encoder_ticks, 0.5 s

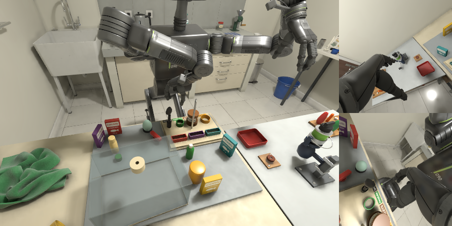R joints 129 20 -116 110 -41 95 41, 320 -108 127, 0 1 -100, -83 -55 -1, 57, tips 15 11 124, 23 82 125, 6 83 125, -10 40 66, -21 39 60. L joints 104 54 -47 108 77 -111 46, 466 274 326, 0 0 -100, -100 0 0, 96, tips 15 12 123, 21 -106 124, 4 -106 125, -13 -107 122, -28 -104 102. Torso joints 203. Base. Camera 887 -328 550, -73 25 -64, 31 95 2
3512,2270,726,3300,1586,3125,2519,57,15,11,124,23,82,125,6,83,125,-10,40,66,-21,39,60,3229,2658,1510,3282,2929,786,2569,96,15,12,123,21,-106,124,4,-106,125,-13,-107,122,-28,-104,102,203,0,0,2048

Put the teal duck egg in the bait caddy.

3557,2458,633,3388,1602,3063,2633,57,15,10,124,23,83,125,6,82,125,-10,40,66,-21,39,60,3229,2658,1510,3281,2929,786,2568,96,15,12,123,21,-106,124,4,-106,125,-13,-107,122,-28,-104,102,202,0,0,2048
